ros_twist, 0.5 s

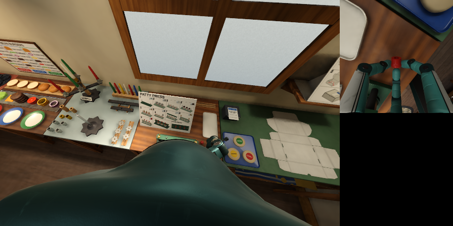R 339 -242 38, -6 -5 -100, -100 3 6, 15, tips 0 -21 152, 17 10 151, -6 4 147. Base. Camera 97 11 887, 50 9 -86, 17 -99 0

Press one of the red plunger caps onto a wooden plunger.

twist: {linear: {x: -0.010, y: -0.029, z: 0.002}, angular: {x: -0.12, y: 0.19, z: 0.66}}
gripper: {position: 0.000}
thumb: {thumb_x: 0.000, thumb_y: 0.000, thumb_z: 0.000}
index: {index_x: 0.000, index_y: 0.000, index_z: 0.000}
middle: {middle_x: 0.000, middle_y: 0.000, middle_z: 0.000}
cmd_vel: {linear: {x: 0.000, y: 0.000}, angular: {z: 0.000}}
